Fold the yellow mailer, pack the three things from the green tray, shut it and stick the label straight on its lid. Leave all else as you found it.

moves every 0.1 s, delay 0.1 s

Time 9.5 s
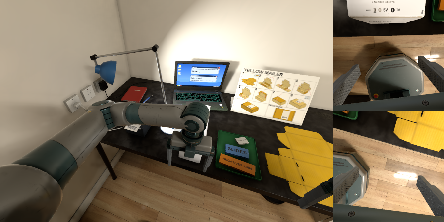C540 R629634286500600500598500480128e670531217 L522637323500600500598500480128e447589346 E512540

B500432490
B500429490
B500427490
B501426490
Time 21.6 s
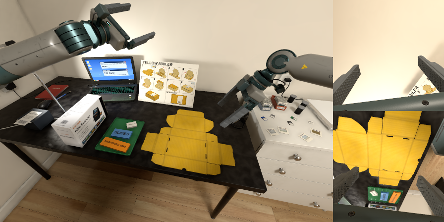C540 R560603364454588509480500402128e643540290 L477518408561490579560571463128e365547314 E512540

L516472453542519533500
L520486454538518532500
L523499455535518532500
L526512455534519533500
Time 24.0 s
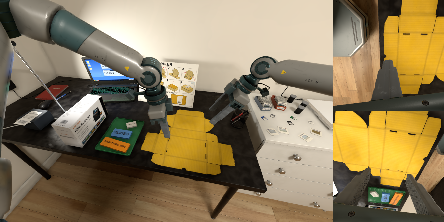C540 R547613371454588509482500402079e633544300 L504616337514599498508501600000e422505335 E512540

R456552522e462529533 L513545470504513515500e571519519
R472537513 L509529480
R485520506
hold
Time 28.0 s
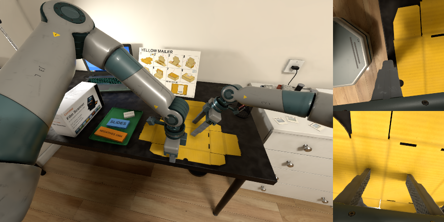C540 R536639377453588509481500402079e623559309 L508638329499600500519500598000e442520344 E512540

hold
hold
hold
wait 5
R499513499 L499506502
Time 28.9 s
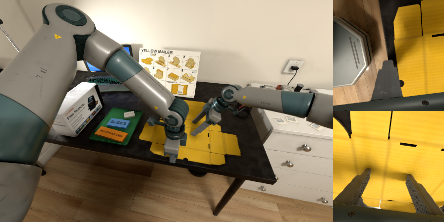C540 R537639377453588509481500402079e623560309 L508638330499600500519500598000e442520345 E512540

R499515499 L499512503
L499513505
L500509506
L501504509
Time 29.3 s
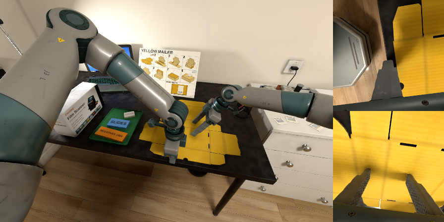C540 R537639378453588509481500402079e623560310 L508641331499600500519500598000e442523346 E512540

L501503513
L502502515
L502501513
L501500509
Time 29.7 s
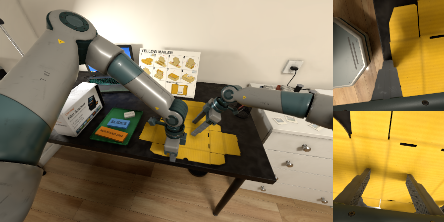C540 R537639378453588509481500402079e623560310 L509641333499600499519501598000e442524347 E512540

L501498509
R499515498 L501495508
L502491507
L502487507
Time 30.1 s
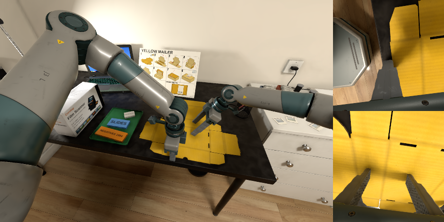C540 R537639378453588510480500402078e623560310 L508640334499600498519502598000e441523346 E512540

L502484507
L503482509
L503481510
L504481512
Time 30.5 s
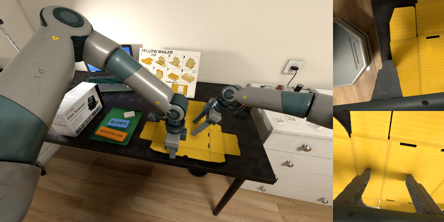C540 R537639378453588510480500402078e623560310 L509636335499600498519502598000e440521346 E512540

L504482513e497488495
L504484515
L505485518
L506487524
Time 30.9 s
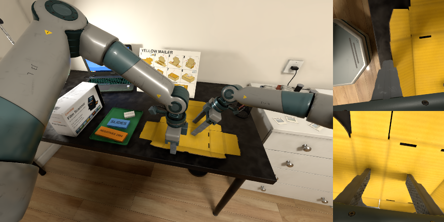C540 R537639378453588510480500402078e623560310 L509631338498600498519502598000e439517344 E512540

L507490532
L509494537
L509501541
L508508539
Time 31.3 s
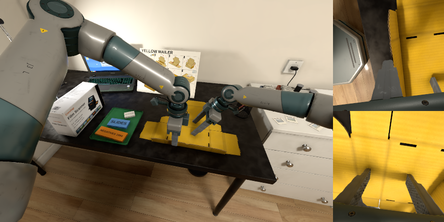C540 R537639379453588510480500402078e623560310 L511627345499600499519501598000e438517344 E512540

L507512535
L505516529e509515506
L504522523
L503525517
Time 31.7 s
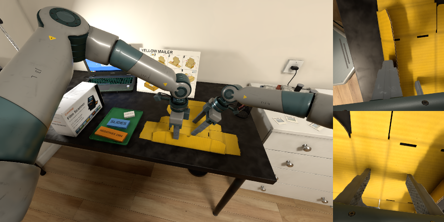C540 R537639378453588510480500402078e623560309 L513631356499600499519501598000e440523346 E512540

L502525512
L501525508
L500527506
hold
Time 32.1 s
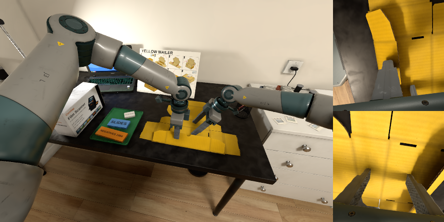C540 R537639379453588510480500402078e623560310 L514635360500600501519499598000e441526348 E512540

L499520501
L497504492
L493488479
L485484460497500495500e472482492
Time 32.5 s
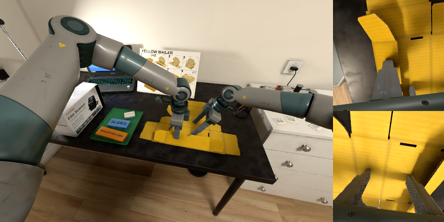C540 R537639379453588510480500402078e623560310 L514635359500600501519499598000e441526348 E512540

L474487446496500489500
L459495451495500482500
L446504463494500478540
L438510477494500475540e378534473
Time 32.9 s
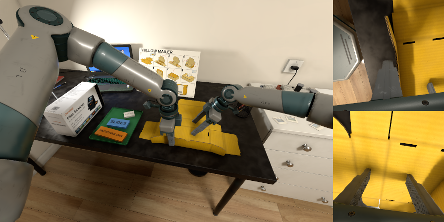C540 R537638378452587510480500402078e623560309 L503632344514599498519500598012e420523343 E512540

L437513486494500476540
L454510500496500481516e410542468
L476506514e446536480
L495503525e482525495
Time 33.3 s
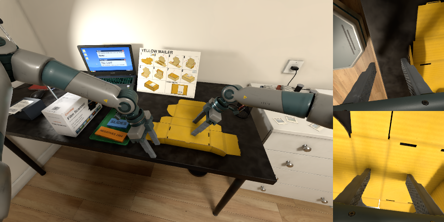C540 R538639378453588510480500402078e624560309 L489635342535593493519500598056e390535333 E512540

L506501530
L513501529
L520500527
L527500522
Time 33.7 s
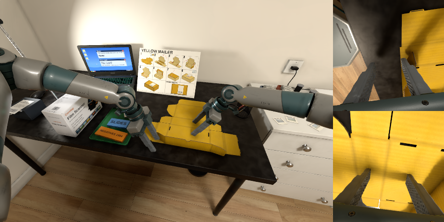C540 R537639378453588510480500402078e623560309 L490635349536593493519500598056e390538334 E512540

L533500517
L536500508
L537500500e537498516
L534500494e532496513
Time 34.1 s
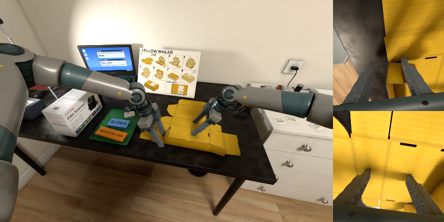C540 R537639378453588510480500402078e623560309 L501635354536593493519500598056e401539340 E512540

L530500491e530496511
L523500492
L516500494500500500488
hold
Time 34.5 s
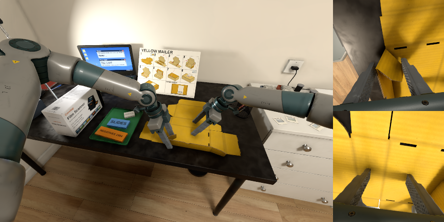C540 R537639378453588510480500402078e623560309 L508635352536593493519500598051e407537343 E512540

L504500499500500500490
L502500500500500500468
hold
hold
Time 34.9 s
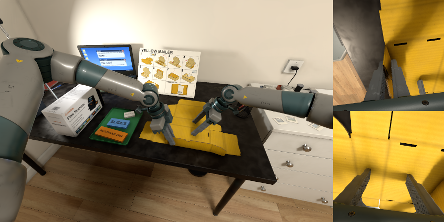C540 R537639378453588510480500402078e623560309 L510635352536593493519500598013e409537343 E512540

L499498500
L493482501
L485463504500501500500
L477453512502509501500
L473455521504520503500
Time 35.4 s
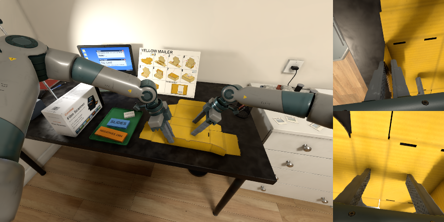C540 R537639378453588510480500402078e623560309 L506627353536593493521499598012e405534341 E512540

L473471532507533505500e495496497
L474484540509542506488e507501503
L476495544510548507500
L476500546511551508500
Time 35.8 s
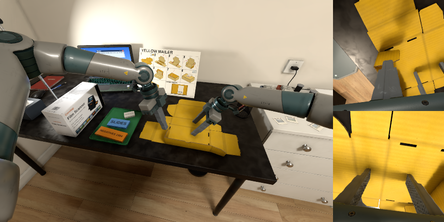C540 R537639378453588510480500402078e623560309 L498620364527596489556494583000e404533340 E512540

L476502547512552508500
L476503548512552508500
L477505547512552508500e524508510
L480508547512552508500e524507509
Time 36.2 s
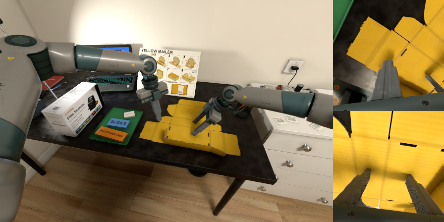C540 R537639378453588510480500402078e623560309 L492621376515598489588492547000e409535343 E512540

L485524548512550508500e527515511
L491540548511546508500e530524512
L496549539509535506500e528529512
L499548527506523504500
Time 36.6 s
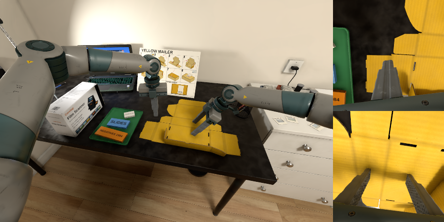C540 R537639378453588510480500402078e623560309 L487630392502600497600498492000e418541347 E512540

L501534515504513502500
hold
L500508503
hold
